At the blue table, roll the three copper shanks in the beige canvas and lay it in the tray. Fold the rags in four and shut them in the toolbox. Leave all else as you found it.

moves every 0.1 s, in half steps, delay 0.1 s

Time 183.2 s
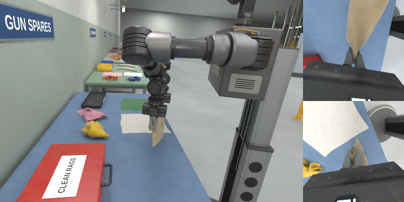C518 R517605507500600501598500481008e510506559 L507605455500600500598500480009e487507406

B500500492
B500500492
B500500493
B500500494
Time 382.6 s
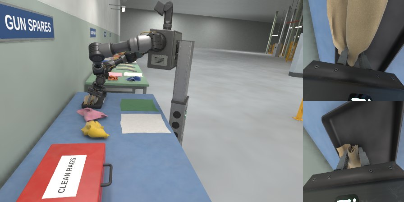C518 R377634657463593497593537506039e452539681 L383633609463593497593537507040e409527565

R502484504 L501484501
R503482503 L504482501
R506480500 L504480501
R506480500 L506480503500500500503
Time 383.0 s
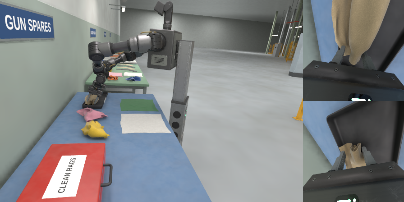C518 R377631658463593498593537506050e451536685 L384630609463593497593537507050e409525564

R506480500 L507482501
R506482503500500500504 L506482500
R504482504 L504482501
R507482501500500500505 L504480501
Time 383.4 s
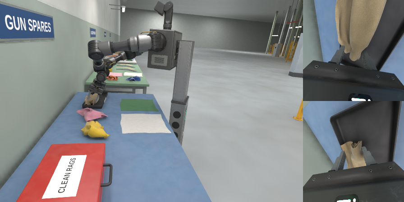C518 R378627658462593498592538506050e449532690 L385627609463593497593537506053e409523563

R506482503 L506482500
R504482501 L506482500500500500504
R504482501 L506482500
R506482503500500500503 L506482500
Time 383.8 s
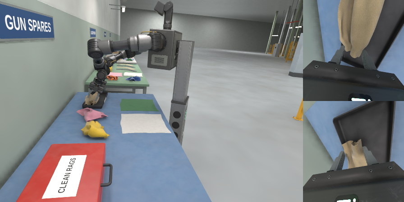C518 R379624658462593498592538506055e449530693 L386623610463593497593537507057e408521562

R506482503 L506482500
R506482503 L506482500
R507482501 L507482501e497482503
R506484503 L507486501500500500503
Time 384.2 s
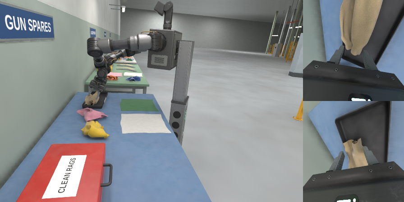C518 R380620659462593498592538506058e448527696 L387620610463593497593537507057e408518562

R504488501 L504488501
L503492500
hold
R500498500
